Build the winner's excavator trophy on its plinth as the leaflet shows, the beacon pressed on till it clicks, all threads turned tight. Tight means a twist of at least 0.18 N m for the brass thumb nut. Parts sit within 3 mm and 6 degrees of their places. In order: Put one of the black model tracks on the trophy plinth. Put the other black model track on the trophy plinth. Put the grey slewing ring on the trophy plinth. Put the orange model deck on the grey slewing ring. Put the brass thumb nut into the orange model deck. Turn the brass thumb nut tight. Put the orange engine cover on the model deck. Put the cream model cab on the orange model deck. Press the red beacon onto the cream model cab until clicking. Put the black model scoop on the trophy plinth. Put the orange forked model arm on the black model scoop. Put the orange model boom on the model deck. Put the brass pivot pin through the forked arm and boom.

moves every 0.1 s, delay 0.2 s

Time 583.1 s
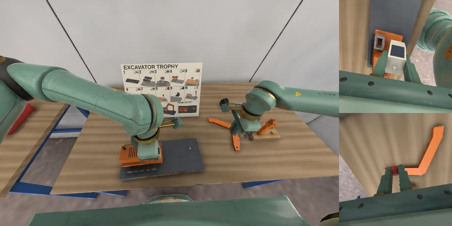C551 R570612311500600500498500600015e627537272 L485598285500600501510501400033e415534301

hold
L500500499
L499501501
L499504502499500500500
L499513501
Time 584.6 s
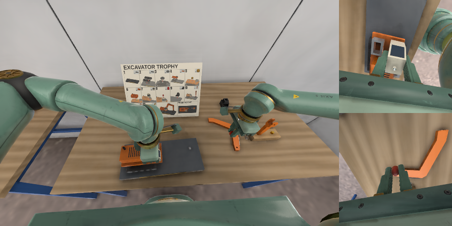C551 R570613310500600500495500600015e627538272 L485608286500600500510500400033e414542301

hold
hold
L500500499
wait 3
L500484499
L500468500500498500500
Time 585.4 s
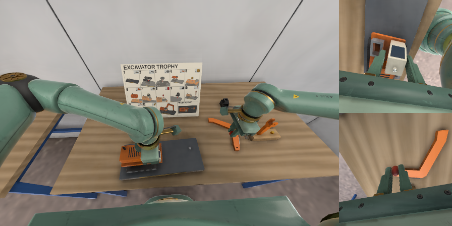C551 R570613310500600500495500600015e627538272 L485609286500600499510499400044e414543300

L499462501500491500500
L497463503500483500500e496467497
L491474511500475501500e489476495
L485488519500470500500e482486492
L481499523500469500500
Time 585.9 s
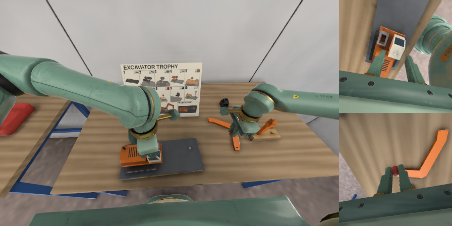C551 R570613310500600500495500600015e627538272 L484593287500600500528500404044e413529300

R498499499 L481505524500469500500
R486497495500496500500 L482507524500468500500
R471494492500492500500 L482508523500469500503
R457490488500489500500e480494529 L481509523500469500500
R447486484500486500500 L480509523500469500505
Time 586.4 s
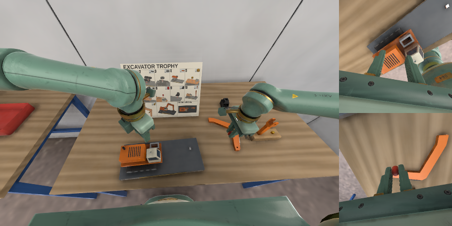C551 R566611309500600500491500600015e626537274 L474593300500600500577500436044e403525295

R443483482500485500500 L481509523500469500500
R442483483500485501500 L482509523501469500504
R442483483499484501500 L482508523501469500500
R442482482499484501500 L481508524500470500507
R442481482500484501500 L478509528500474500500
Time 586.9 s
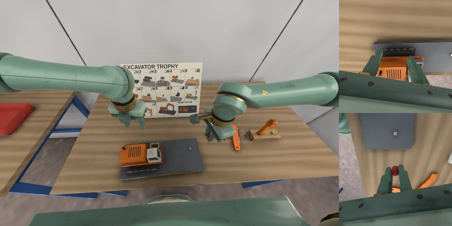C551 R538604301501600500465500594015e610535293 L464599313500600500599500490055e397526292

R443482483500485501500 L475511531500480500506
R443482482500485501500 L470514537501489500500
R443483482499485501500 L467517541501496500500
R443485483499485501500 L474520533
R444489483500485501500 L483522522
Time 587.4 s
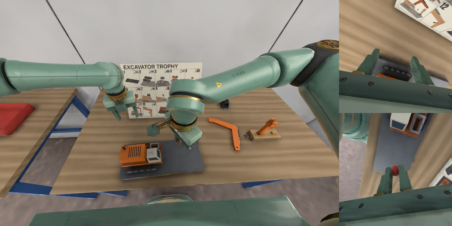C551 R507594292501600500439500579015e578530309 L450605330500600499596500527068e393529290

R456500486500487501500 L492514510
R471510491500490501500
R486509496500495502500
L502499500
hold
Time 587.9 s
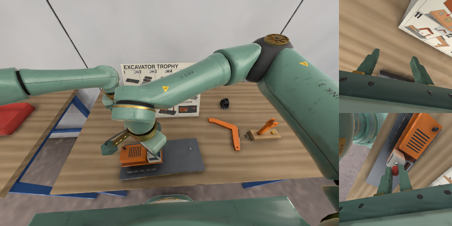C551 R484594286501600500423501563015e551528310 L443613339500600500596500527068e394535290

hold
R501501502
R501504503
R501508502
R501512500
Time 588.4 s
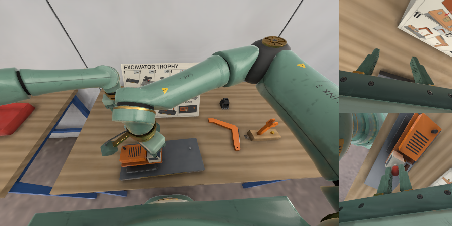C551 R484595286499600500423500563015e551529310 L444613339500600500596500527068e394535291

R500511500
R500508500
R500504499
R500502500500500500500
R500500500
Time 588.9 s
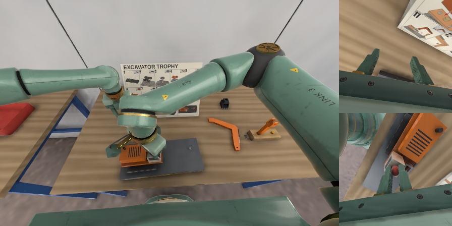C551 R484600287500600500423500563015e550532311 L444613339500600500596500527068e394535290

hold
R500500499
R500503499
R500506500
R501508500
R501510500
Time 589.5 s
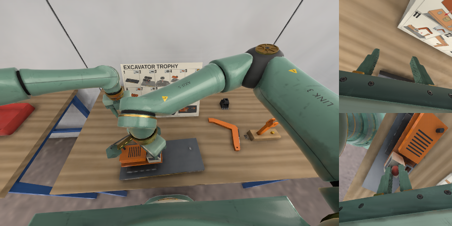C551 R484600286499600500423500563015e550532311 L444613339500600500596500527068e394535290

R500510501
R500509501
R501505501
R501501501
R500498501
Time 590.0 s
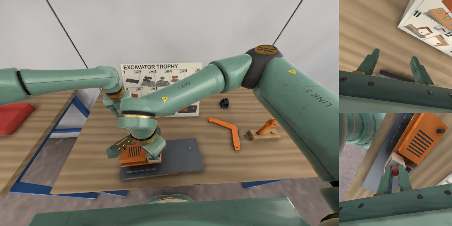C551 R484601287499600500423500563015e550533311 L444613339500600500596500527068e394535291

R500496500
R500496500
hold
hold
R500501500
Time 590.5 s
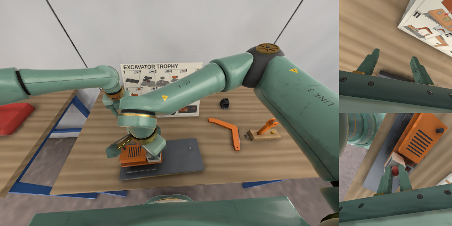C551 R484600286500600499423500563015e550532311 L444613339500600500596500527068e394535291

R500503500500500500511
hold
hold
hold
hold
hold
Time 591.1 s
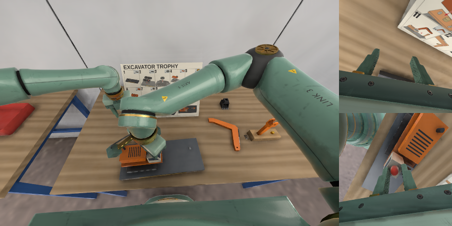C551 R484601287500600499423500563026e550532310 L444613339500600500596500527068e394535290

R501485499 L500487499
R501470499500500500525e502485499 L500472499
R500471499 L501459499
R500480499 L501453499
R500489500 L500462499
L500475500
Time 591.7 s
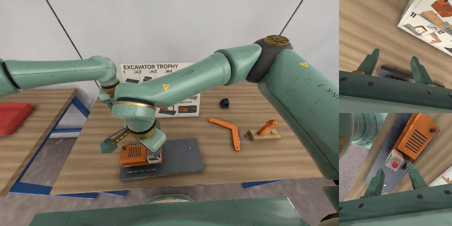C551 R484592287499600500423500563051e551528310 L444602339500600500596500527068e393529289

L500488500
hold
hold
hold
B501498499
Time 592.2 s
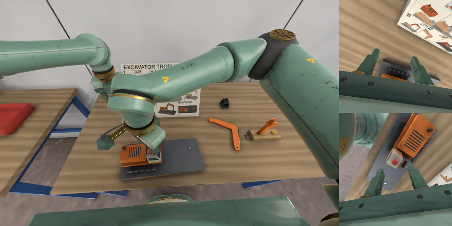C551 R484589287500600499423500563051e551526310 L444590339500600500596500527068e393523288

B503491496
B505481492
B507471487
B510462483
B512453479
B513446476
